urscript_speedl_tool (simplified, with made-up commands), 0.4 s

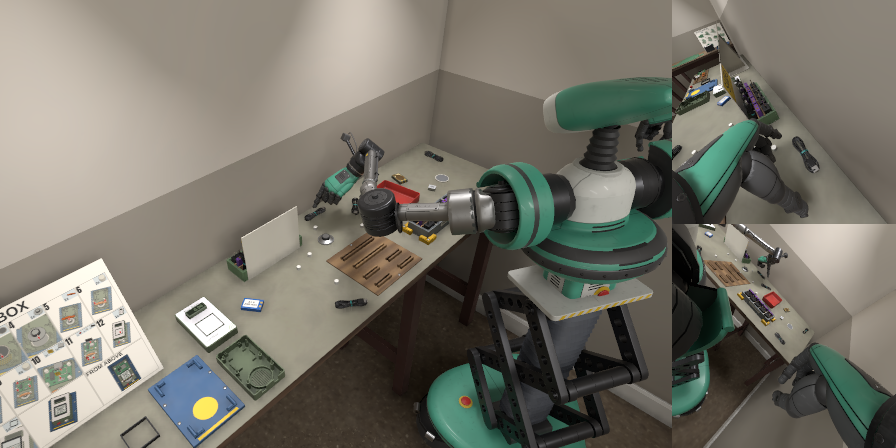R 863 642 1149, 0 100 1, -87 0 49, 3, tips 15 34 124, 16 60 125, 6 43 74, -10 40 66, -22 39 60. L -25 888 1258, -20 94 26, 79 0 61, 69, tips 15 10 124, 15 -104 124, 6 -43 74, -10 -40 66, -21 -39 59. Base. Camera 964, 0 62 78, 100 0 0

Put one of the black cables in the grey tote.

right: speedl(in_tool([0.000, 0.000, 0.000, 0.00, 0.00, 0.00]), a=5)
right: rq_move(247)
right: set_thumb([0.000, 0.000, 0.000])
right: set_index([0.000, 0.000, 0.000])
right: set_middle([0.000, 0.000, 0.000])
right: set_ring([0.000, 0.000, 0.000])
right: set_little([0.000, 0.000, 0.000])
left: speedl(in_tool([0.053, -0.070, 0.077, 0.08, 0.06, -0.22]), a=5)
left: rq_move(72)
left: set_thumb([0.000, 0.000, 0.000])
left: set_index([0.000, 0.000, 0.000])
left: set_middle([0.000, 0.000, 0.000])
left: set_ring([0.000, 0.000, 0.000])
left: set_little([0.000, 0.000, 0.000])
set_base([0.000, 0.000, 0.000])
